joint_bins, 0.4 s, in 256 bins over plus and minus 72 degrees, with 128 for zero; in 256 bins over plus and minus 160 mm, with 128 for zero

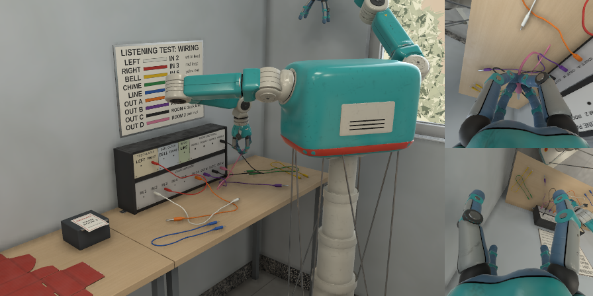R joints 136 27 -87 28 124 -115 -62, 480 -90 1487, 14 10 -98, -17 98 7, 126, tips 0 -73 123, 72 0 123, 0 72 123, -72 0 123. L joints 50 80 -71 140 62 -69 8, 307 290 961, 15 -7 -99, -36 92 -12, 7, tips 0 6 120, 7 0 121, 0 -14 123, -14 0 123. Torso joints 549. Base. Camera -1316 776 1485, 93 -23 -29, -24 -97 -1

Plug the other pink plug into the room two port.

128 128 128 128 128 128 128 255 128 128 128 128 128 128 128 128 128 128 128 128 125 127 137 121 133 117 186 0 128 128 128 128 128 128 128 128 128 128 128 128 128 128 128 128
